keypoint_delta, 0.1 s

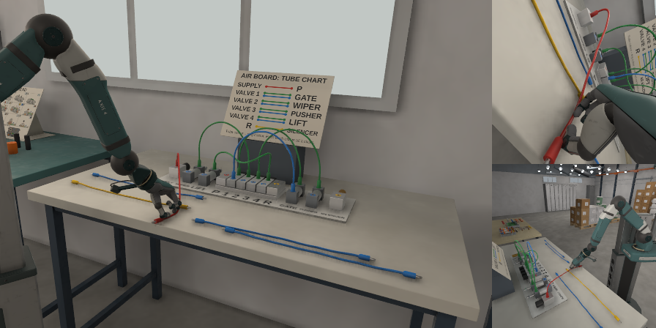R -210 499 1062, 39 90 -18, 41 0 91, 8, tips 17 31 106, 18 65 107, 7 44 74. Base. Camera 502, 1 29 96, 100 -4 0

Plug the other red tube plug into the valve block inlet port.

R524502500501500502498500494t500500501i500500501m500500499 B500500500
